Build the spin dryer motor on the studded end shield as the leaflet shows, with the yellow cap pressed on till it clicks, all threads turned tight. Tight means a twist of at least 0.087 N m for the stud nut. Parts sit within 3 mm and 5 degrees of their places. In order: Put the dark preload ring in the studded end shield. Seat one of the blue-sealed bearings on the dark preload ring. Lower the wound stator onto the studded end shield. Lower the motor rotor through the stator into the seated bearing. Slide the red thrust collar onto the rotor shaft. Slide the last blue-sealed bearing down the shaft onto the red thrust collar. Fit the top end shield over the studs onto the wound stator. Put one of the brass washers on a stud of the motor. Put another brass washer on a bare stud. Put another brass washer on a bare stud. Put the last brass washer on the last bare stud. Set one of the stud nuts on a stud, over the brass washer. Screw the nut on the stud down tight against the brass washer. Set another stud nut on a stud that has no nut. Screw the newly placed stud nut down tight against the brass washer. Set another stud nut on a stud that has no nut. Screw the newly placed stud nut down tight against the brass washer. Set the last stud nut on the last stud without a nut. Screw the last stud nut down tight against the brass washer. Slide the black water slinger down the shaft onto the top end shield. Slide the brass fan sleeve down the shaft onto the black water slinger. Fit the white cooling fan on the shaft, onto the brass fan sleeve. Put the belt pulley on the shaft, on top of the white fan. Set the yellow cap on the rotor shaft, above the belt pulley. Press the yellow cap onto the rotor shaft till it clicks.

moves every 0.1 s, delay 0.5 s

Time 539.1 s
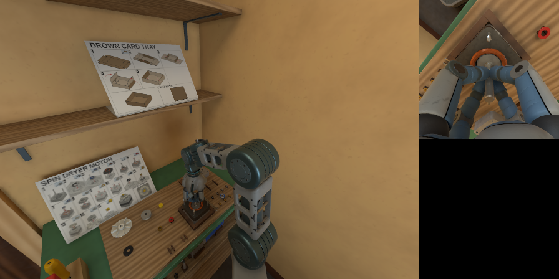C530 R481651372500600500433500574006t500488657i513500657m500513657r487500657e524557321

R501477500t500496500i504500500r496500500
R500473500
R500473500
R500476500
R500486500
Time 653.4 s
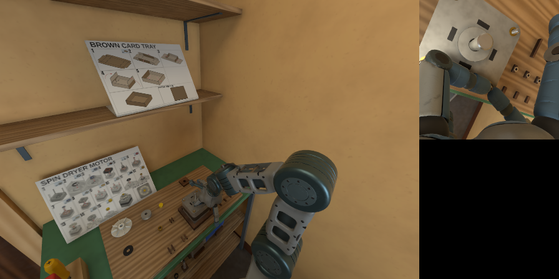C530 R495658373482591537590500544002t500490628i608500650m500510628r391500650e547556307

R500500500500497500500t500499500i501500499m500501500r496500498
R499499501500482500500t500496500m500504500
R498499502499466500500t500495500m500505500
R498499501499453500500i501500500e506503511
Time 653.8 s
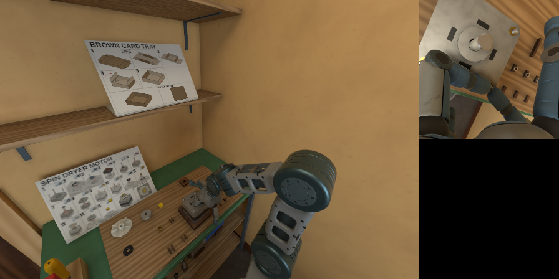C530 R495658373483591537590499544001t500490628i605500653m500510628r398500653e546556307

R498499499499444500500i507500496r492500495
R499499498499441501500i512500492r488500492
R498500499499440501500i513500490r487500491
R500501498499440501500i512500491r489500492
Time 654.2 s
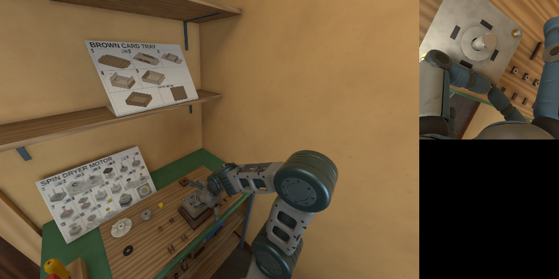C530 R495658373479591535584499554004t500489628i604500652m500511628r397500653e547556307

R502501498499440501500i509500493r492500494
R502502499499441500500i506500495r494500495
R502503500499445500500r495500496
R501503500499465500500
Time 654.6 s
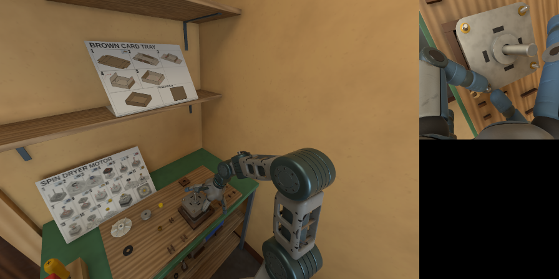C530 R493657372461592509522499597011t500485628i610500649m500515628r390500649e548558315

R501502499499487499500i501500499
hold
hold
R499500500
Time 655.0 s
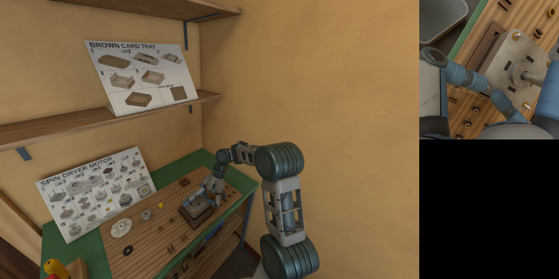C530 R494657370468592475438499578012t500485628i623500640m500515628r379500641e543564333

hold
Rt500505499m500495499
hold
Rt500505500m500495500
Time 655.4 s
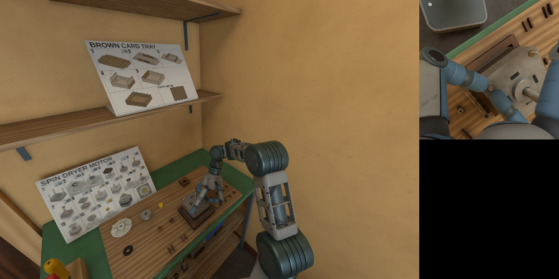C530 R495658370477591466417500555012t500485628i624500639m500515628r376500638e539567340

Rt500505500m500495500
R500500500500505500500t500505500m500498500
R499500500501515500500t500504495i499500501m500493493r502500502
R499501500501528500500t500508489i496500504m500486484r505500504
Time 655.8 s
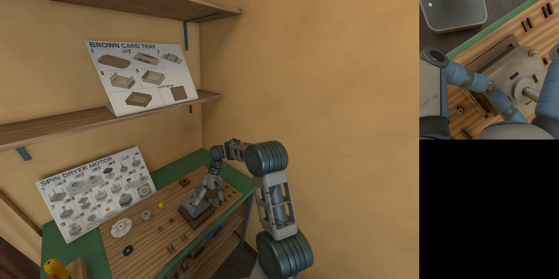C530 R495658370478591466417500555008t500487628i624500638m500514628r376500638e539567340

R499501500500542500500t500513483i493500506m500480474r507500506e517490473
R500500501500550500500i493500506m500480475r507500506
R500499501500552501500i493500506m500480476r507500505
R500499501500552501500i493500505r507500505
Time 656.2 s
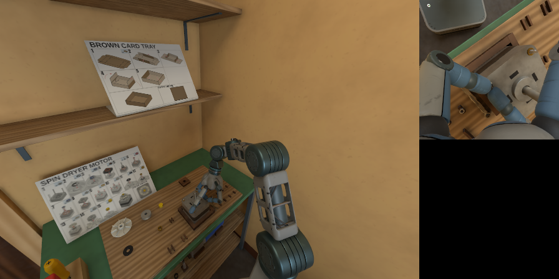C530 R495658370476591467420500560001t500491629i624500638m500511629r376500638e540567339

R500499501500552500500i493500505r507500505
R500499500500540500500i494500504r507500505
R500499500500520500500i493500505r507500505
Ri493500504r507500504
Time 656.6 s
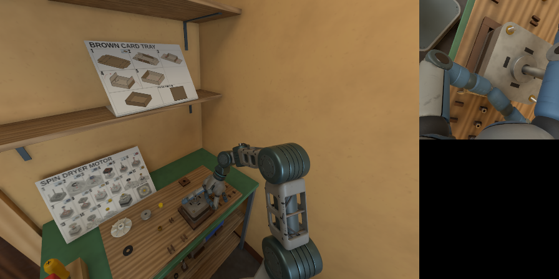C530 R494658371463592485463500593001t500490627i618500643m500510627r382500643e545562328

Rt500513486m500481477
Rt500511488m500483481r505500503
Rt500509491i493500504m500486486r508500504
Rt500507493i492500504m500489489
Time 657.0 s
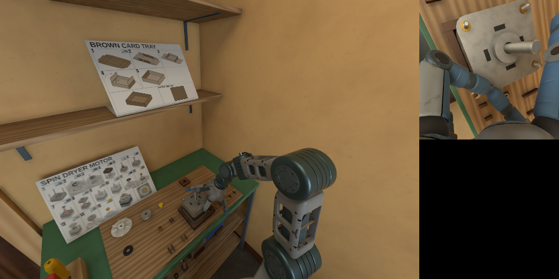C530 R494658372462591515537500593001t500490627i610500649m500510627r391500650e549557313

Rt500507494i494500503m500489490r503500501
R500499500500507500500i499500500r501500500
R500499500500521500500i499500500r501500500
R500499500500531500500t500508492m500488488
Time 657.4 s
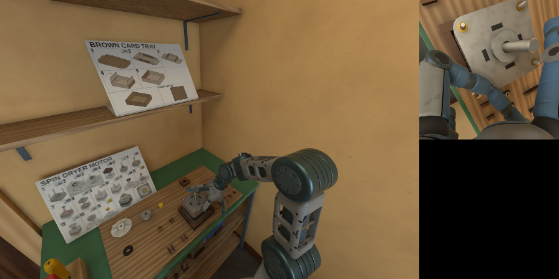C530 R494658372462591516538500592001t500490627i604500653m500510627r397500654e548557312

R500500500500535500500t500509491m500486486
R500500500500537500500t500511489m500484483
R500499500500537500500t500512487m500483480r499500500
R500499500500537500500t500513485m500481477
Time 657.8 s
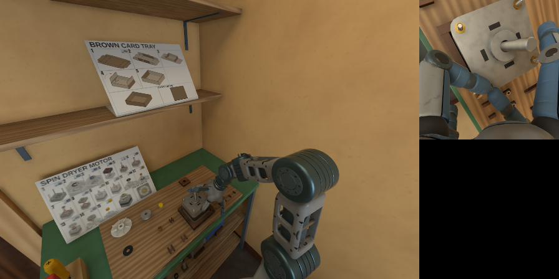C530 R494658372464591519546500589001t500490628i598500656m500510628r402500656e548557311

R500500500500537500500t500514484m500480475
R500499500500529500500
R500499500500514500500
hold
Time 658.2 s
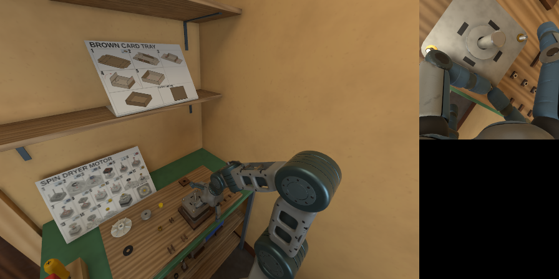C530 R495658373478591535585500553001t500490628i597500656m500510628r404500656e548556307

Rt500513485m500481477
Rt500514484m500480475
Rt500508492m500488488
Rt500500501m500499500
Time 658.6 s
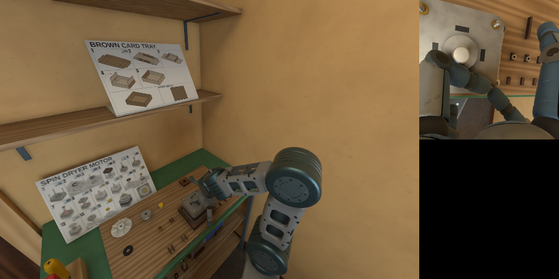C530 R496658373496591541600500510001t500490628i597500656m500510628r403500656e542556309

Rt500498500m500502500
Rt500495500m500505500
R500500500500494500500
R500500500500484499500i503500498r497500498
R500500500499469499500i514500492r486500492
R499500501499453500500i515500491r482500489e519502494
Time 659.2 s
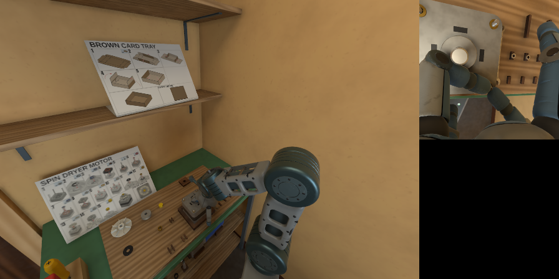C530 R496658373496591541600500509002t500490628i597500656m500510628r403500656e542556310

R499499501500443501500i515500491r483500489
R502500498500441501500i515500489r486500490
R500500499500454501500i512500491r490500492
R500501500499477501500i510500493r493500494
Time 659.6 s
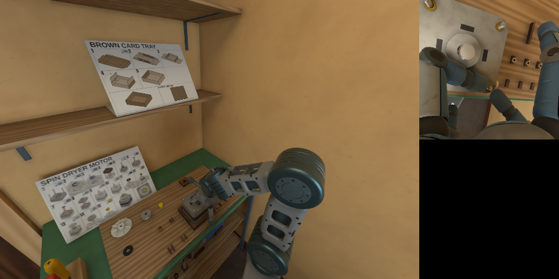C530 R495658373490591539596499526011t500485628i598500655m500515628r401500655e543556309

hold
Rr498500498
R500500500i501500499
Rt500505500m500495500r499500499
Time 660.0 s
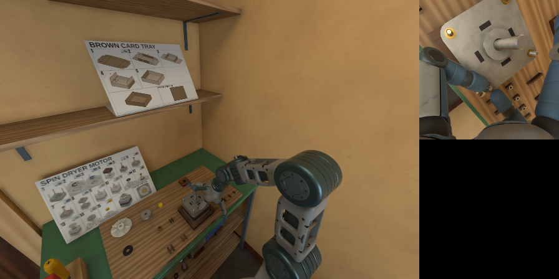C530 R494658372465592520548499588011t500485628i616500644m500515628r382500643e549556309

hold
Rt500505500m500495500
R500501499t500505499m500494499
Rt500501499m500497499
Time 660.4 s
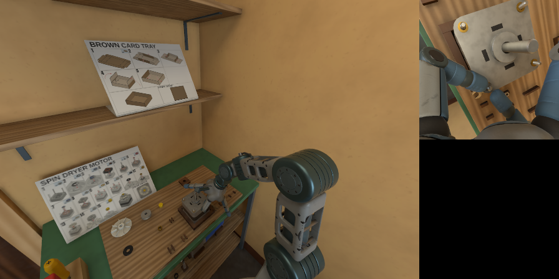C530 R494658372463591515537500593011t500485628i624500638m500515628r377500639e549557312

Rt500505494i498500501m500491491r501500501
Rt500510488i495500504m500484481r504500504
Rt500514483i493500506m500479473r507500506
R500500500t500514484i493500505r507500506
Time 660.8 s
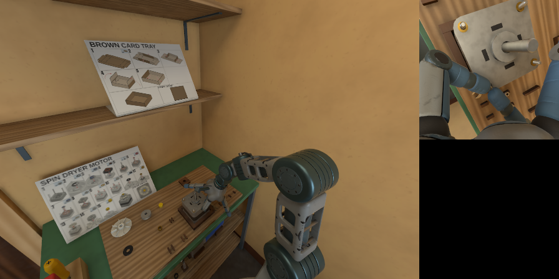C530 R494658372463591515538500593002t500489628i624500638m500511628r376500638e549557312

Rt500514485i493500505m500480475r507500506
Rt500512488i493500505m500482480r507500505
Rt500510491i493500505m500485484r507500505
Rt500508493i493500505m500488488r507500505
